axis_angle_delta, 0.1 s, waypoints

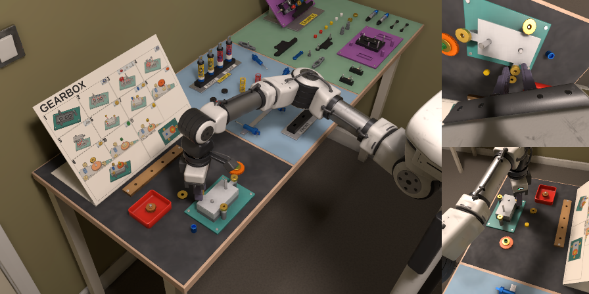R 600 383 59, 0 0 -100, -66 76 0, 25. Camera -7 815 952, 55 -45 -70, -64 -77 0

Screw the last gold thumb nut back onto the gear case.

position: 0.0 0.0 0.0; rotation: 0.00 0.00 1.00 26.5; gripper: 0.9
